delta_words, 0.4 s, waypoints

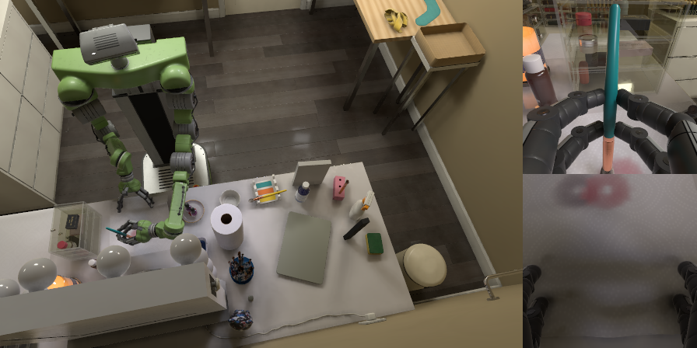R -548 1449 511, 9 82 -57, -99 0 -16, 126, tips 18 -74 147, 18 74 147, -18 74 147, -18 -74 147. L -552 1364 352, -94 34 -1, -1 0 100, 5, tips 19 11 146, 18 -10 146, -18 -11 147, -18 10 146. Base. Camera 1472, 3 90 43, 100 -3 0

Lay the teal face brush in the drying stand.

R left 1 down 6 tipaway 0t500500500i500500500m500496502r500504502 L left 1 up 9 away 5 tipaway 0 close 5t500478488i500532479m501530484r500468479 B500500500
